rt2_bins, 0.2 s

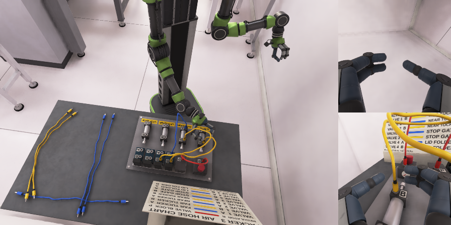R 618 -148 103, 98 -19 -6, -19 -98 5, 36, tips 0 -27 130, 12 26 130, -12 26 131. L 384 480 245, 87 -17 -47, -44 21 -88, 31, tips 0 24 129, 12 -24 130, -12 -24 130. Base. Camera 904 -512 1073, -46 22 -86, 40 92 2

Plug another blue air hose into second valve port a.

0 108 132 137 128 128 128 159 128 125 131 128 131 131 128 132 131 128 128 128 128 128 128 192 128 128 128 128 128 128 128 128 128 128 128 128
